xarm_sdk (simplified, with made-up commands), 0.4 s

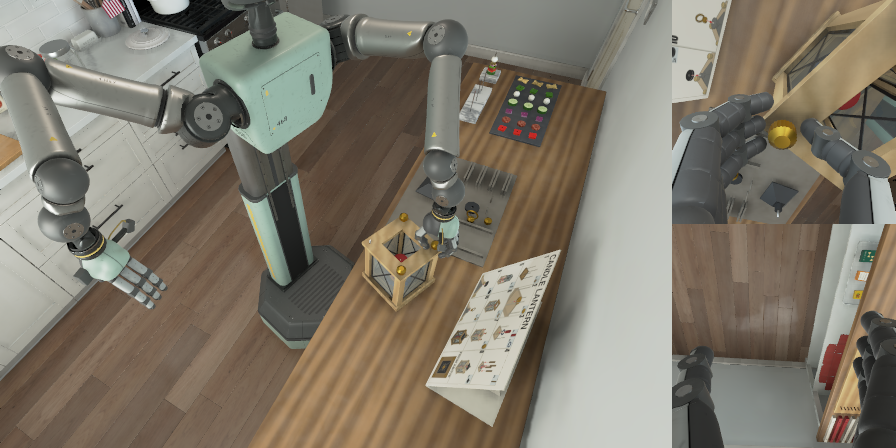R 201 -594 423, 1 0 -100, 91 41 1, 126, tips 0 -75 145, 23 74 147, 0 74 147, -23 74 147. L 584 64 220, 1 0 -100, -86 -51 -1, 31, tips 0 24 145, 23 -18 146, 0 -24 147, -23 -23 146. Base. Camera 864 -557 1188, -45 40 -80, 72 69 -6
right.set_servo_cartesian([201.3, -593.6, 423.0, 179.7, 0.2, 114.1])
right.set_gripper_position(850)
right.move_thumb(0.0, -75.3, 145.1)
right.move_index(23.0, 73.7, 146.7)
right.move_middle(0.0, 73.7, 146.7)
right.move_ring(-23.0, 73.7, 146.7)
left.set_servo_cartesian([583.7, 63.6, 220.3, -179.7, -0.1, -59.2])
left.set_gripper_position(210)
left.move_thumb(0.0, 24.4, 144.9)
left.move_index(23.0, -18.2, 146.5)
left.move_middle(0.0, -24.4, 146.7)
left.move_ring(-23.0, -23.0, 146.4)
base.move(0.0, 0.0, 0.0)

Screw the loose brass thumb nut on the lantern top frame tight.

right.set_servo_cartesian([201.0, -593.5, 423.1, 179.7, 0.2, 114.1])
right.move_index(23.0, 73.6, 146.8)
right.move_middle(0.0, 73.6, 146.8)
right.move_ring(-23.0, 73.6, 146.8)
left.set_servo_cartesian([585.8, 65.3, 220.0, -179.6, -0.4, -37.4])
left.set_gripper_position(177)
left.move_thumb(0.0, 23.4, 144.9)
left.move_index(23.0, -21.2, 146.5)
left.move_middle(0.0, -21.4, 146.7)
left.move_ring(-23.0, -21.6, 146.3)
base.move(0.0, 0.1, 0.0)
